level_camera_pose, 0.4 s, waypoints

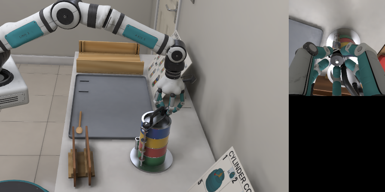R 167 776 1156, 0 100 0, -49 0 -87, 36, tips 0 -26 146, 25 -8 147, 16 21 147, -15 21 147, -24 -8 147. Base. Camera 997, 5 53 85, 100 -9 0
R542694539500600500451500413036t500500500i500500500m500500500r500500500l500500500 B500500500

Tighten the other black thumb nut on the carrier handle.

R542694539500600500452500412032t500503500i497501500m498497500r502497500l503502500
